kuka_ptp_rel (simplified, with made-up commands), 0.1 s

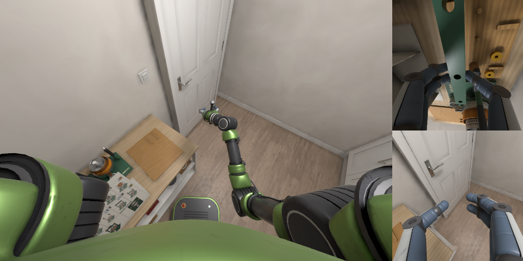R joints -12 4 109 39 -56 71, 660 -55 378, 87 3 -49, 5 -100 1, 33, tips 0 -26 145, 12 24 147, -12 25 146. L joints 95 33 43 38 -65 121, 106 783 120, 9 -21 -97, 72 69 -8, 25, tips 0 21 144, 12 -23 146, -12 -19 146. Torso joints 838. Base. Head 2 58. Camera 101 7 1009, 53 2 -85, 3 -100 0

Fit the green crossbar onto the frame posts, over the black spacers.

R: PTP_REL {A1 0.05, A2 0.00, A3 -0.01, A4 0.06, A5 -0.02, A6 -0.05}
R: GRIP(32.9)
L: PTP_REL {A1 -0.82, A2 -1.99, A3 4.83, A4 -0.84, A5 -1.78, A6 2.54}
L: GRIP(9.9)
